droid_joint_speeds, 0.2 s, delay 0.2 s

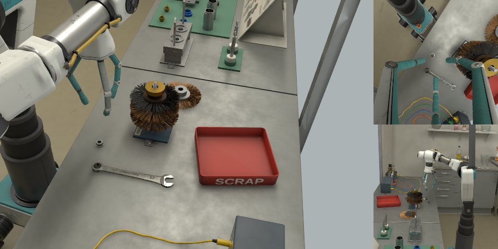R joints 108 41 -85 123 -75 96 -112, 364 -81 145, 0 1 -100, 97 25 0, 64, tips 0 -38 200, 33 19 199, -33 19 200. Torso joints 282. Base. Camera 764 -742 767, -19 72 -67, 95 32 7

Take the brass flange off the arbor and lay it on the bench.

[0.00, -0.45, -0.01, -0.62, -0.13, 0.06, -0.37, 0.64, 0.000, 0.000, 0.000, 0.000, 0.000, 0.000, 0.000, 0.000, 0.000, 0.000, 0.000, 0.000, 0.00]
